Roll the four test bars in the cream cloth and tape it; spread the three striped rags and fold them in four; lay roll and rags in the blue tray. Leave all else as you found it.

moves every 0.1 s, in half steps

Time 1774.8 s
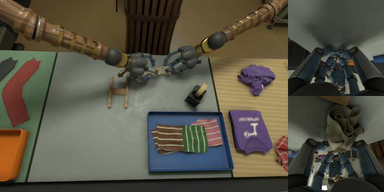C568 R525692367568570521527450582049t500466679i534505678m500535678r467500679e399574351 L552695374432572488562549439025t500517679i517500679m500473679r472500679e684610435

L484500498
L484500498
L484498496
L483498495
L482498497i500499499e487520499
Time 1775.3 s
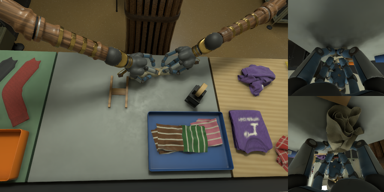C568 R525692367568570520527450582049t500466679i534504678m500535678r467500679e399574350 L549695373432572488563549439025t500517679i518501679m500473679r472500679e681614433

L482498497i499498499e487520501
L484498498t500501501i499497498
Li498496498
L494500500i497496498
Li497497500
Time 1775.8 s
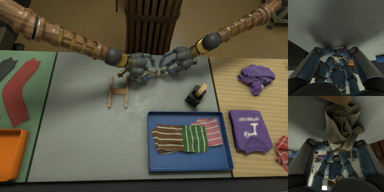C568 R525692366568570520527450582049t500466679i534504678m500535678r467500679e399574350 L546695372432572488563548439025t500518679i518499678m500473679r472500679e679617433

L497498501t500499500
Lt500499499i495500500
Li496502500
Li498503500
Li500504500
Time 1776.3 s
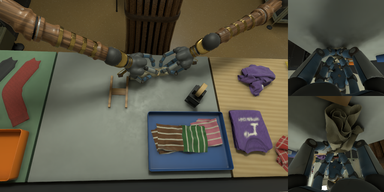C568 R525692366568570520527450582049t500466679i534504678m500535678r467500679e399574350 L546695372432572488562549439024t500517678i515500679m500473679r472500679e679617433

Li503503499
Li505501500
Lt500501501i502498500
L499500502t500502501
Lt500502502
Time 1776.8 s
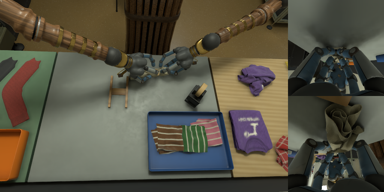C568 R525692366568570520527450582049t500466679i534504678m500535678r467500679e399574350 L545695372432572488563549439025t500517679i518501679m500473679r472500679e679617433

Lt500501501
Lt500499500
Lt500499499
Lt500499498
Lt500500499
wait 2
L505498504
L509498504
L513500505
L517500507
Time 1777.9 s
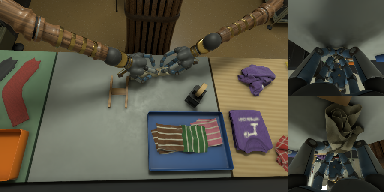C568 R525692366568570520527450582049t500466679i534504678m500535678r467500679e399574350 L547695373432572488563549439025t500517678i518500679m500473679r472500679e680615434

L518498508
L520496508
L522494509
L522490509e515476506
L522484509e517474507
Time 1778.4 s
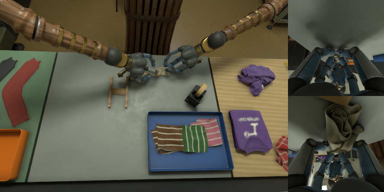C568 R525692366568570520527450582049t500466679i534504678m500535678r467500679e399574351 L553694375432572487563548439025t500517678i518500679m500473679r472500679e684609436

L520480508e518470503
L515478506e515474500
L508478506e511480500
L503486503e507490499
L501494503
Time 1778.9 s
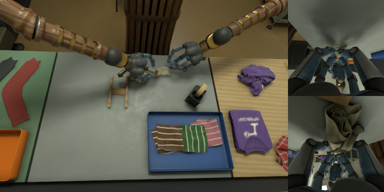C568 R525692366568570520527450582049t500465679i534504678m500535678r467500679e399574351 L557689376432572487563548439025t500517678i518500679m500473679r472500679e688603437

hold
hold
Ri500496500e494512508 L498496499t500507501i506500500m500503500r504500500
R502500505t500495500i506496501m500506501r494500500e487520516 L496490500501498498500t500512501i512500500m500498500r498500500
R502498505t500485500i516496501m500516501r483500500e483520519 L494486500t500516500i517500500m500492500r492500500
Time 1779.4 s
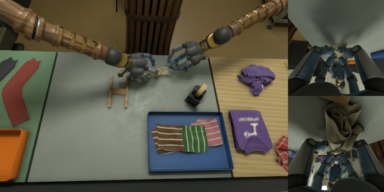C568 R525692367568570520527450582055t500462679i537503679m500538679r464500679e397576352 L556688376432573487563548440034t500526679i525500679m500473679r473500679e688604437

R503494503t500479500i522496501m500521501r477500500e485520520 L492484499500498496500t500517500i518500501m500485500r486500500
R503492503t500483500i519498500m500517500r481500500e485518520 L491486501t500517500i519500500m500482500r483500500
R501492503t500486500e486516518 L491488501502498496500t500517500i519500500m500481500r482500500
R502492501499500502500t500489501i508499500e489514515 L490490498502498496500t500517500i519500500m500482500r481500500
R502490501t500491501e491510511 L490492498500498496500t500518500i519500500m500482500r481500500
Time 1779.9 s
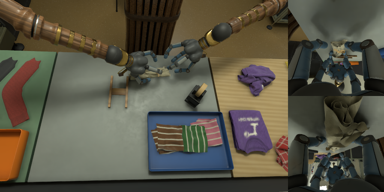C568 R526690367568571520527450583097t500441679i559500679m500557679r443500679e393580357 L554684375435575487566547441087t500554679i553500679m500447679r447500679e686607438

R502486501499500502500i501500500e496502505 L490494498t500514500i514500500m500486500r485500500e495510491
R502482501498500504500i499500500 L492494499501498498500e498502480
R504478500498500504500t500503500i498500500 L490494498502498496500r496500500e500500474
R503480499498500504500t500505500 L490496498500498496500m500498500e497504477
R502480501 L487496499500498496500e494512484
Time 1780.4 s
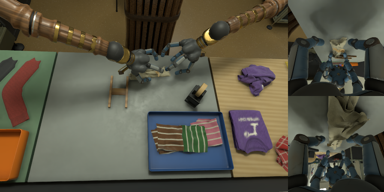C568 R526685366566573519529452583097t500441679i558500679m500557679r443500679e392578357 L552683374438577486569544442109t500565679i564500679m500436679r435500679e685608434

R500480500498500504500 L487496499
R496480498500502506500 L488494497502496496500
R494482498499504508500 L489494495502496496500
R488482497496506509500 L486496496500498496500
R483482495496506509500 L484496496500498496500
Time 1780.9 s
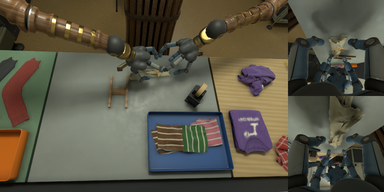C568 R525681365562577517534455583096t500442679i558500679m500557679r443500679e390577359 L549683373441579485571543444110t500565679i564500679m500436679r435500679e682613432

R478484495498506510500 L483496495502498494500
R476486494498506510500 L483496495502498494500
R481488494498506510500 L484498496500498496500
R483490495496506509500 L486498496500498496500
R486494498496506509500 L486498496
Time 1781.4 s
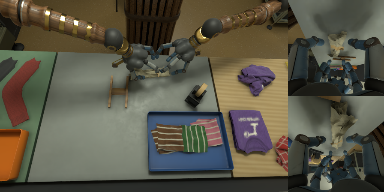C568 R519678363555583511542461582096t500442679i558500679m500557679r443500679e387574362 L545682371444582485574540446110t500565679i564500679m500436679r435500679e677619428

R486498496499506508500 L486500496502498496500
R489498495500504506500 L486502496
R491498496500504506500 L486504496499498497500e481522494
R490498498499506508500 L486504496499498497500e481522494
R491498501498506506500 L488504497e484518491
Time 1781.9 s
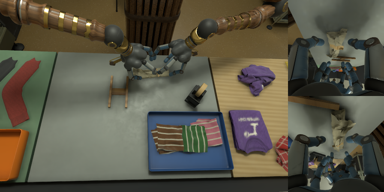C568 R515677361549587507550465579096t500442679i558500679m500557679r443500679e386574363 L541683369447583485576539448110t500565679i564500679m500436679r435500679e673624426

R494498500498504504500 L492502499501500498500e489512491
R496500500498502504500 L494502500e490508494
Le493504495
hold
hold
hold
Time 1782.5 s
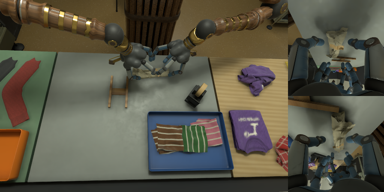C568 R514677361548588506552467579096t500442679i558500679m500557679r443500679e385575364 L540683369447584485576538448110t500565679i564500679m500436679r435500679e671626425

hold
L499510502
L499520502
L497522501
L497522501
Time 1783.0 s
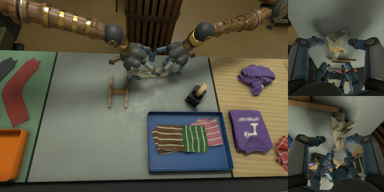C568 R514677361548588506552467579096t500442679i558500679m500557679r443500679e385575364 L540687369447584485576539448110t500565679i564500679m500436679r435500679e671626425

L499522502
L501518503
L499510502
L500506500
hold
L501502503
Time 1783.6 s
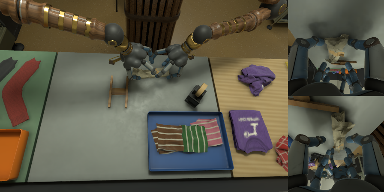C568 R514677361548588506552467579096t500442679i558500679m500557679r443500679e385575364 L540691369448584485576538448109t500564679i564500679m500436679r435500679e670627425

Lt500501500i501500500
hold
Lt500498500i497500500m500503500r503500500
L501504503t500495500i495500500m500505500r505500500
L503506503500498500500m500505500r505500500
L505504504t500495500i495500500m500505500r505500500
L505504504t500496500i495500500m500505500r505500500
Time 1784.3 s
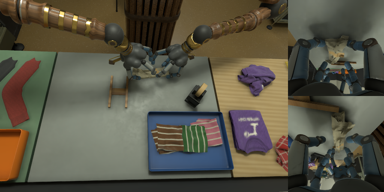C568 R514677361548588506552467579096t500442679i558500679m500557679r443500679e385575364 L541692369448584484577538448096t500557679i558500679m500441679r441500679e671627426

L505504504t500496500i495500500m500505500r505500500
Lt500496500i495500500m500505500r505500500
L503504503t500496500i495501500m500505500r505500500
L502504505t500496500i495500500m500505500r505500500
L502502505t500496501i495500500m500505500r505500500
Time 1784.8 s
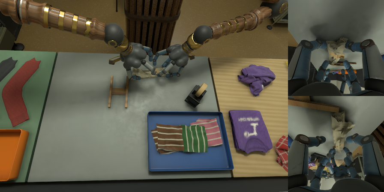C568 R514677361548588506552467579096t500442679i558500679m500557679r443500679e385575364 L542693370448584484577538448081t500549678i550500679m500449679r449500679e671626426

L503502503t500497501i496500500m500505500r505500500
L503502503t500496501i496500501m500505500r505500500
L502504505t500495500i496500500m500505500r505500500e498500504
L502504505t500495500i495500500m500505500r505500500e498502504
L503502503t500495500i495501500m500505500r505500500e499500502
